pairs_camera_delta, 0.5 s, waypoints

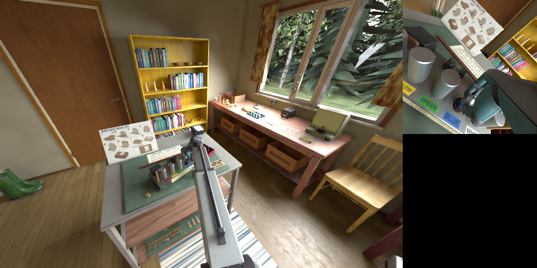R -120 188 1027, 0 86 51, -70 -36 61, 16, tips 14 31 122, 23 61 122, 5 62 123, -8 29 64, -17 31 57. Base. Camera 797, 0 -86 -51

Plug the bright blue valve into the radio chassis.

position x=+0 y=-2 z=-1 rotation rx=-0.2 ry=+0.2 rz=+0.2 grip=+9 thumb thumb_x=+0 thumb_y=-6 thumb_z=+0 index index_x=-1 index_y=+7 index_z=+0 middle middle_x=+0 middle_y=+7 middle_z=+0 ring ring_x=+0 ring_y=+0 ring_z=+1 little little_x=+0 little_y=+0 little_z=+2 | base forward=+0 left=+0 turn_left=+0.0
